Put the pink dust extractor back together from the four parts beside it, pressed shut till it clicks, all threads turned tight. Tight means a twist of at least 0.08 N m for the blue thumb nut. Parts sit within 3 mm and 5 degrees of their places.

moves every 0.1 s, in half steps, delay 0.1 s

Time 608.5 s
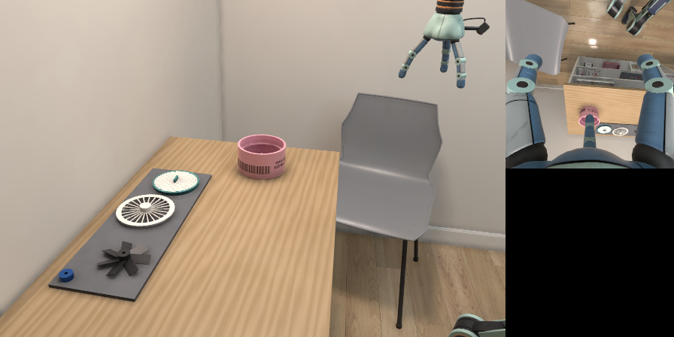C527 R620574517500600499441500419142t500418647i571541647m429541647e660496442

hold
B501501501
B503504504
B506509508
B509514513
B512518517
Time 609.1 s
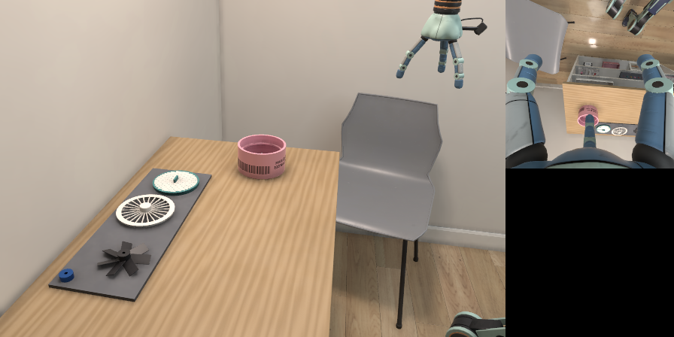C527 R617574516500600499442500418142t500418647i571541647m429541647e658496441

B514522520
B516526523
B519529526
B520531529
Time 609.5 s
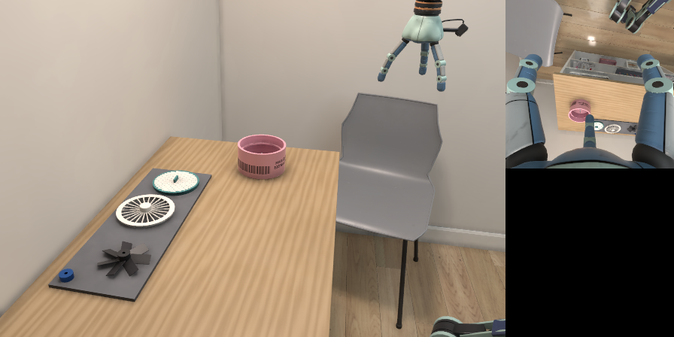C527 R600574507500600499448500415142t500418647i571541647m429541647e644496435

B521534531
B523537533
B524538534
B524539536
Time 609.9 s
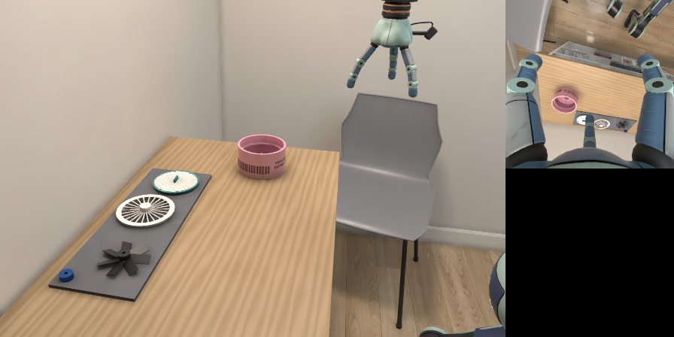C527 R580574496500600499455500411142t500418647i571541647m429541647e631496428

B524539536
B524538534
B524538534
B523536533
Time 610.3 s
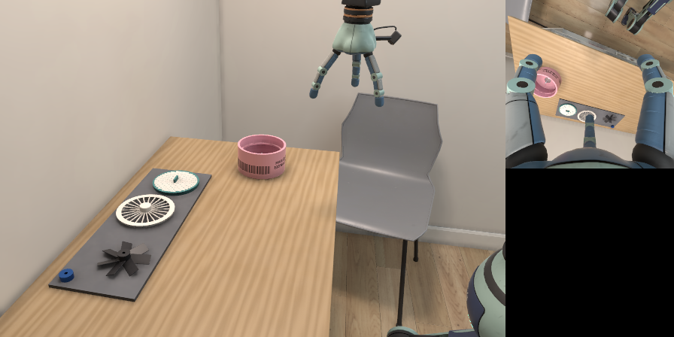C527 R555574478500600500465500406142t500418647i571541647m429541647e614496416

B522534532
B520532530
B518528526
B516525522
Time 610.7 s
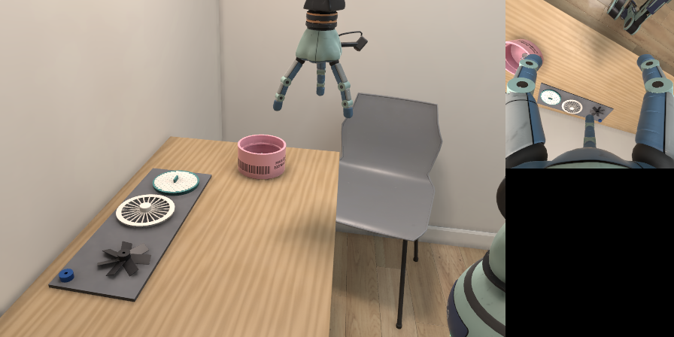C527 R532574457501600500475500403142t500418647i571541647m429541647e596496401

B514521519
B511517516
B509513513
B506509508
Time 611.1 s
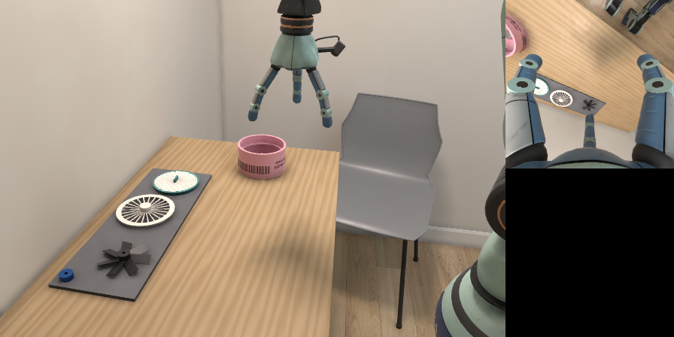C527 R522574447501600500480500402142t500418647i571541647m429541647e590496395

B503504504
hold
hold
hold
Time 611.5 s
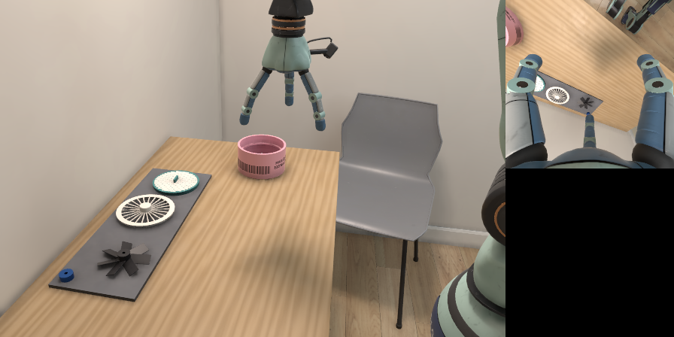C527 R519574444501600500482500402142t500418647i571541647m429541647e588496393

hold
hold
hold
R500502500e498494501
